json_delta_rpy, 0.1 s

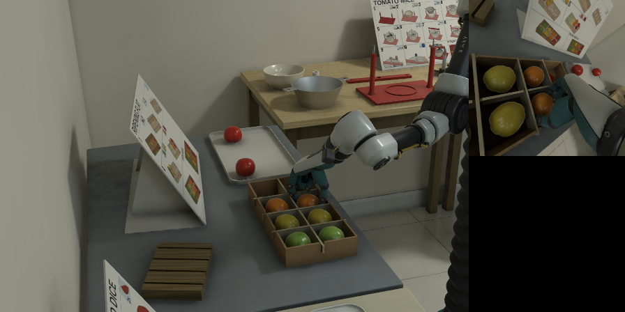R 519 -315 40, 0 0 -100, 28 -96 0, 33, tips 15 13 124, 15 80 125, 6 43 74, -10 40 64, -21 39 59. Base. Camera 1482 531 749, -60 -69 -42, -74 67 -5

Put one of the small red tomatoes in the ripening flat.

{"arm": {"position": {"x": 0.2, "y": 0.0, "z": 6.4}, "ring": {"ring_x": 0.0, "ring_y": 0.0, "ring_z": 1.2}}}
